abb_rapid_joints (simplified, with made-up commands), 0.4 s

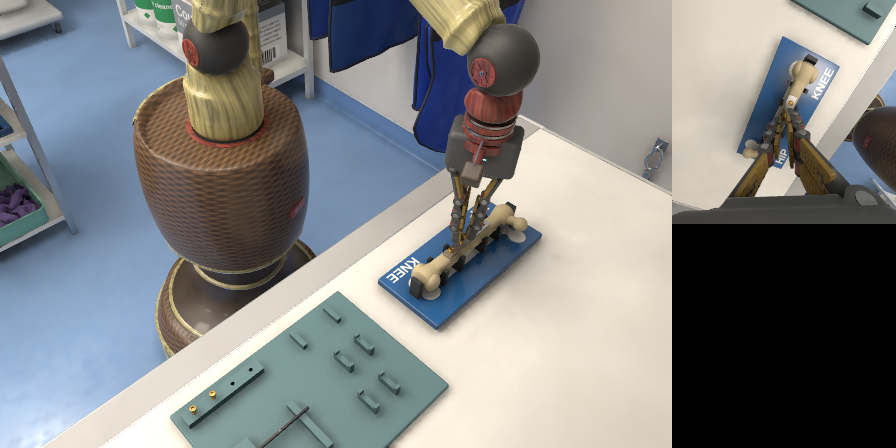R joints 17 19 15 82 0 63 -117, 630 -187 89, 1 0 -100, -99 -16 -1, 7. Torso joints 46. Base. Camera 757 -825 730, -34 61 -72, 88 48 0
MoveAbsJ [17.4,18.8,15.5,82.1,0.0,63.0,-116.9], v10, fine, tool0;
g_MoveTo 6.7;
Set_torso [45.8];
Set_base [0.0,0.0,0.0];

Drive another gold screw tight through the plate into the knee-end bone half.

MoveAbsJ [17.4,18.8,15.8,82.4,0.0,62.2,-116.9], v20, fine, tool0;
g_MoveTo 0.4;
Set_base [-0.2,0.0,0.0];
